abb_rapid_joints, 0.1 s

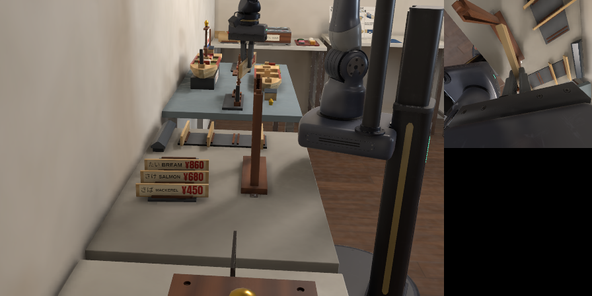R joints -42 10 97 -2 73 -57, 322 225 363, 2 -4 -100, 99 16 1, 8. Torso joints 517. Base. Camera -253 1674 635, 39 -86 -33, -91 -42 2
MoveAbsJ [-42.1,10.3,97.1,-2.4,73.5,-56.5], vmax, fine, tool0;
g_MoveTo 7.8;
Set_torso [516.5];
Set_base [0.0,0.0,0.0];

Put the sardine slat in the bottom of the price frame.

MoveAbsJ [-49.0,9.2,98.3,-2.2,73.8,-60.1], vmax, fine, tool0;
g_MoveTo 0.0;
Set_base [-0.1,-0.1,0.0];
